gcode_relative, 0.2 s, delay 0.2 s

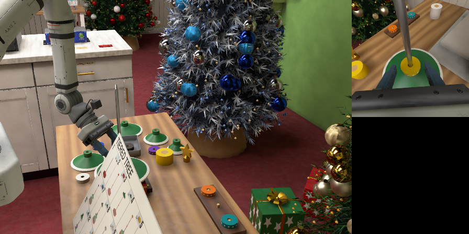R 462 28 854, 40 -66 -64, -86 -52 -1, 60. Camera 83 -911 1429, 49 77 -41, 84 -54 0

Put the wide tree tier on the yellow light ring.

G91 G1 X11.1 Y35.9 Z2.2 A-0.1 B-0.1 C0.6 S48.4
